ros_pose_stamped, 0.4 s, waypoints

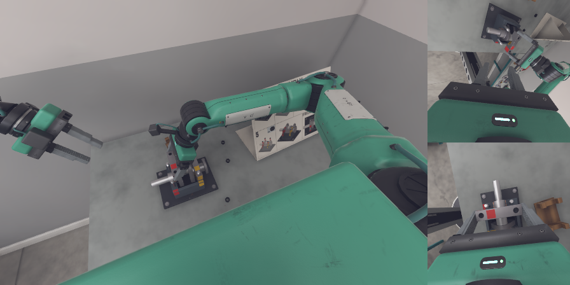R 438 -10 164, 1 45 -89, 100 -2 0, 96. L 461 170 314, -27 -56 -78, 23 -82 52, 44. Base. Head -22 54. Camera 124 -27 683, 54 -22 -81, -37 -93 0
right_pose: {position: {x: 0.4385, y: -0.0096, z: 0.1645}, orientation: {x: -0.693, y: -0.683, z: -0.165, w: 0.161}}
right_gripper: {position: 0.0958}
left_pose: {position: {x: 0.4612, y: 0.1702, z: 0.3135}, orientation: {x: 0.941, y: 0.072, z: -0.163, w: 0.287}}
left_gripper: {position: 0.0439}
base: {forward: 0.0000, left: 0.0000, turn_left: 0.000}
head: {pan: -0.384, tilt: 0.942}

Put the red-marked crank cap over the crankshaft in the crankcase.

right_pose: {position: {x: 0.4379, y: 0.0114, z: 0.1530}, orientation: {x: -0.694, y: -0.683, z: -0.162, w: 0.160}}
right_gripper: {position: 0.0857}
left_pose: {position: {x: 0.4616, y: 0.1714, z: 0.3134}, orientation: {x: 0.941, y: 0.072, z: -0.163, w: 0.287}}
base: {forward: 0.0000, left: 0.0001, turn_left: -0.001}
head: {pan: -0.385, tilt: 0.942}
